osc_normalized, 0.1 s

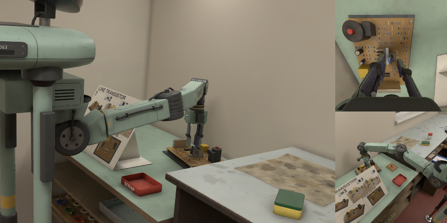R 890 167 90, 0 0 -100, -97 24 0, 30. Base. Camera -255 -1034 595, 62 75 -22, 78 -62 8

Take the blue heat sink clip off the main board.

[0.000, 0.000, -0.006, 0.000, 0.000, 0.000, 0.50, 0.000, 0.000, 0.000]
